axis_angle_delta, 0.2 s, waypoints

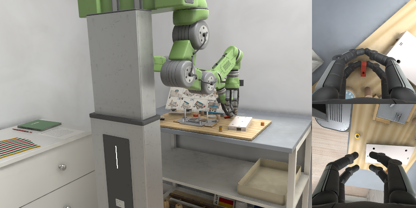R 443 -226 144, 0 0 -100, 97 25 0, 25, tips 18 -20 147, 18 20 146, -18 20 146, -18 -20 146. L 684 -130 36, 31 -27 -91, -67 -74 -1, 0, tips 18 6 144, 18 -5 143, -18 -12 145, -18 12 145. Base. Camera -973 -782 485, 79 58 -21, 58 -81 -5

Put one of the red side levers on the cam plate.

right position: 0.0 0.0 0.0; gripper: 2.5; thumb: 0.0 0.0 0.0; index: 0.0 0.0 0.0; middle: 0.0 0.0 0.0; ring: 0.0 0.0 0.0
left position: -0.1 0.0 -0.3; rotation: -0.11 0.99 -0.11 0.2; gripper: 0.8; thumb: 0.0 0.6 0.2; index: 0.0 -0.8 0.4; middle: 0.0 0.0 0.1; ring: 0.0 0.1 0.1
base: 0.0 0.0 0.0
